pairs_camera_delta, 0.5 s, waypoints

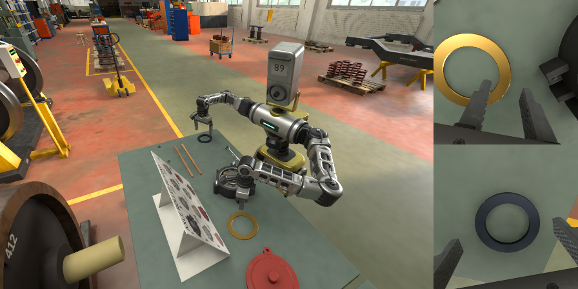R -89 -92 1349, 0 82 57, -81 -33 48, 110. L 110 250 856, 0 82 57, 26 -55 79, 35. Base. Camera 774, 0 -82 -58

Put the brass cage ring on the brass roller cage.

R: position x=+0 y=+0 z=+0 grip=+1 | L: position x=+15 y=+52 z=+31 rotation rx=+0.4 ry=+0.5 rz=+0.1 | base forward=+0 left=+0 turn_left=+0.0
